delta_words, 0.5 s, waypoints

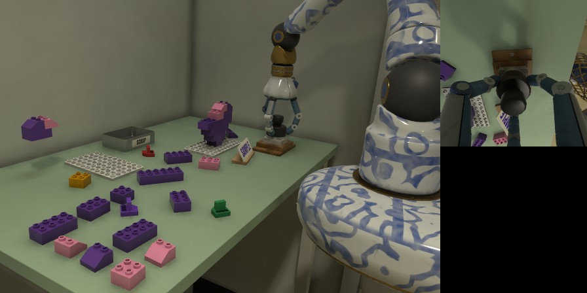R 174 264 1047, 0 100 1, 43 0 -90, 48, tips 0 -33 146, 29 17 146, -25 16 145. Base. Camera 323, 2 30 95, 100 -5 0

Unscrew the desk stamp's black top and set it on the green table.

R away 1 ccw 3 open 2t500499500i501500500m498500500 B500500500
